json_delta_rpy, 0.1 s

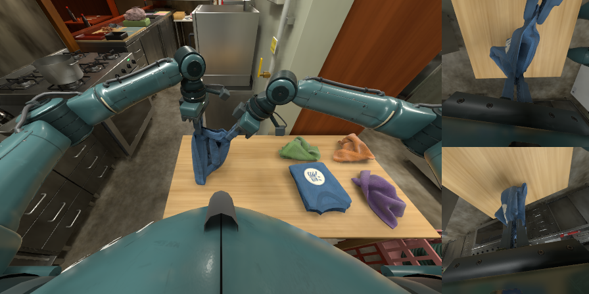R 457 -31 1076, 13 51 -85, -96 26 1, 6. L 487 75 1075, 0 0 -100, -97 26 0, 8. Base. Head 0 49. Camera 107 0 1416, 66 0 -75, 0 -100 0

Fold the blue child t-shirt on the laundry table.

{"right": {"position": {"x": -3.0, "y": 5.0, "z": 0.5}, "rotation": {"roll": 0.0, "pitch": 0.0, "yaw": -3.5}, "grip": 0.07}, "left": {"position": {"x": 2.9, "y": 2.0, "z": 0.6}, "rotation": {"roll": 0.0, "pitch": 0.0, "yaw": -3.7}, "grip": 0.04}}
